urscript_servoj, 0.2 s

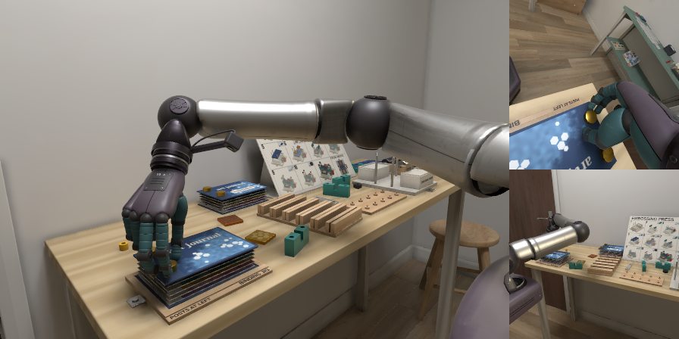R joints 25 81 92 79 -47 82 -73, 503 218 65, 0 0 -100, -57 82 0, 31, tips 15 23 124, 24 70 125, 6 70 126, -10 40 66, -22 39 60. Torso joints 585. Base. Camera 83 433 298, 71 -67 -21, -69 -72 -3
servoj([0.4437, 1.4209, 1.6021, 1.3762, -0.8161, 1.4225, -1.2687])
rq_move(172)
set_thumb([0.015, 0.023, 0.124])
set_index([0.024, 0.070, 0.125])
set_middle([0.006, 0.070, 0.126])
set_ring([-0.010, 0.040, 0.066])
set_little([-0.022, 0.039, 0.060])
set_torso([0.585])
set_base([0.000, 0.000, 0.0000])

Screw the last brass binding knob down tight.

servoj([0.4500, 1.4179, 1.6008, 1.3880, -0.8158, 1.4083, -1.2506])
rq_move(198)
set_thumb([0.015, 0.028, 0.124])
set_index([0.024, 0.065, 0.125])
set_middle([0.006, 0.065, 0.126])
set_little([-0.021, 0.039, 0.060])
set_base([0.000, 0.000, -0.0001])
